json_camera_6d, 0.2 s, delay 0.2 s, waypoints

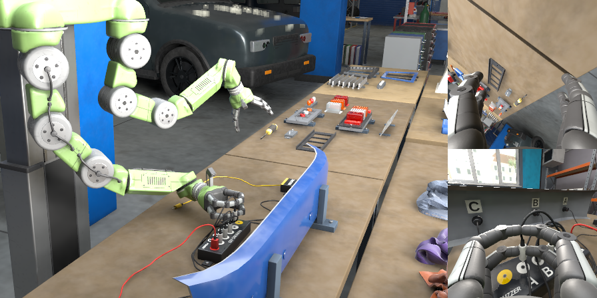R 38 171 1473, 62 23 -75, -78 16 -60, 0, tips 19 -7 130, 18 5 131, -18 11 129, -18 -11 129. L 116 -121 2096, 44 69 58, -88 45 14, 126, tips 18 74 147, 18 -74 147, -18 -74 147, -18 74 147. Base. Camera 705, 2 -95 -31
{"right": {"position": [0.038, 0.171, 1.473], "rotation": [0.019, -0.959, -0.282, -0.783, 0.161, -0.601], "gripper": 0.000, "thumb": [0.019, -0.007, 0.130], "index": [0.018, 0.005, 0.131], "middle": [-0.018, 0.011, 0.129], "ring": [-0.018, -0.011, 0.129]}, "left": {"position": [0.116, -0.121, 2.096], "rotation": [0.162, 0.576, -0.801, -0.884, 0.446, 0.141], "gripper": 0.126, "thumb": [0.018, 0.074, 0.147], "index": [0.018, -0.074, 0.147], "middle": [-0.018, -0.074, 0.147], "ring": [-0.018, 0.074, 0.147]}, "base": [0.000, 0.000, 0.000]}

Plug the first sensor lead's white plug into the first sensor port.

{"right": {"position": [0.038, 0.176, 1.474], "rotation": [0.020, -0.959, -0.282, -0.783, 0.160, -0.601], "gripper": 0.000, "thumb": [0.018, 0.016, 0.110], "index": [0.018, -0.028, 0.096], "middle": [-0.018, -0.021, 0.102], "ring": [-0.018, 0.021, 0.101]}, "left": {"position": [0.116, -0.122, 2.096], "rotation": [0.162, 0.576, -0.801, -0.884, 0.446, 0.141], "gripper": 0.126, "thumb": [0.018, 0.074, 0.147], "index": [0.018, -0.074, 0.147], "middle": [-0.018, -0.074, 0.147], "ring": [-0.018, 0.074, 0.147]}, "base": [0.000, 0.000, 0.000]}
